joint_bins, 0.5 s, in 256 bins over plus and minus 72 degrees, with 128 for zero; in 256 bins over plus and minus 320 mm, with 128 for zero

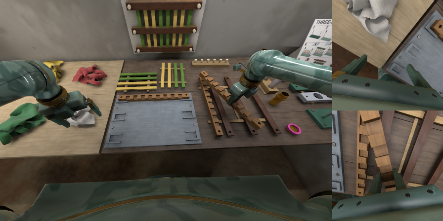R joints 86 63 -88 105 111 -99 47, 472 -339 88, 1 -2 -100, 44 -90 2, 30. L joints 66 74 -62 129 118 -113 113, 376 323 128, 0 0 -100, 39 -92 0, 110. Torso joints 298. Base. Camera 152 -3 519, 54 -2 -84, -3 -100 0

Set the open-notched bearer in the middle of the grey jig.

129 98 126 135 127 121 124 0 128 128 128 128 128 128 128 255 128 128 128 128
